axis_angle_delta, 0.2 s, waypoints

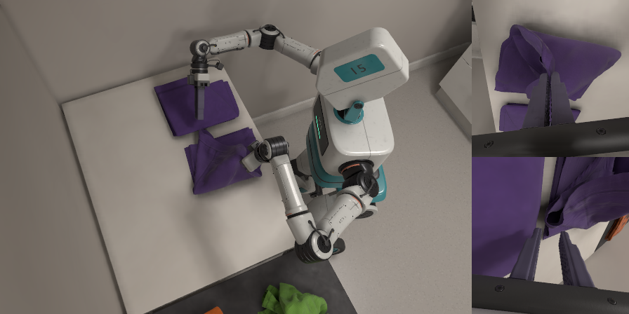R 569 -145 880, 4 77 -64, -24 63 74, 28. L 410 99 959, 24 -29 -93, 78 63 0, 4. Base. Camera 560 737 2243, -8 -45 -89, -100 6 6

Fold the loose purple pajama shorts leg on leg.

right position: -1.3 -0.2 1.2; rotation: -0.72 -0.66 -0.21 4.8; gripper: 3.2
left position: 0.0 0.0 0.0; rotation: 0.24 -0.96 0.15 0.1; gripper: 0.2
base: 0.0 0.0 0.0
